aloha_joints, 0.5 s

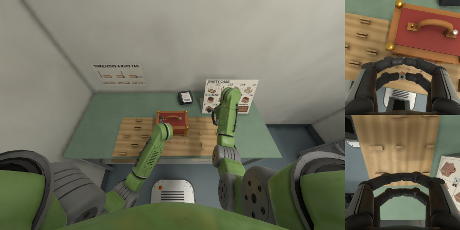R joints 13 6 33 75 117 151 104, 515 -299 187, 0 0 -100, 100 1 0, 0, tips 18 -7 128, 18 4 127, -18 5 127, -18 -6 127. L joints -32 -21 29 106 125 112 -90, 447 64 172, 46 8 -89, 17 -99 -1, 0, tips 18 9 130, 18 -4 131, -18 -13 130, -18 13 130. Torso joints 839. Base. Head 0 56. Camera 104 -1 874, 56 0 -83, 0 -100 0
[-0.551, -0.360, 0.501, 1.841, 2.182, 1.963, -1.563, 0.00, 0.018, 0.009, 0.130, 0.018, -0.004, 0.131, -0.018, -0.013, 0.130, -0.018, 0.013, 0.130, 0.228, 0.107, 0.569, 1.310, 2.049, 2.632, 1.816, 0.00, 0.018, -0.007, 0.128, 0.018, 0.004, 0.127, -0.018, 0.005, 0.127, -0.018, -0.006, 0.127, 0.839, 0.000, 0.000, 0.000, 0.001, 0.977]

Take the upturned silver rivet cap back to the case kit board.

[-0.997, -0.470, 0.177, 1.800, 1.754, 1.506, -0.581, 0.00, 0.018, 0.008, 0.129, 0.018, -0.002, 0.129, -0.018, -0.010, 0.128, -0.018, 0.011, 0.129, 0.227, 0.111, 0.565, 1.309, 2.051, 2.629, 1.819, 0.00, 0.019, -0.010, 0.130, 0.018, 0.007, 0.130, -0.018, 0.008, 0.129, -0.018, -0.008, 0.129, 0.839, 0.000, 0.000, 0.000, 0.003, 0.978]
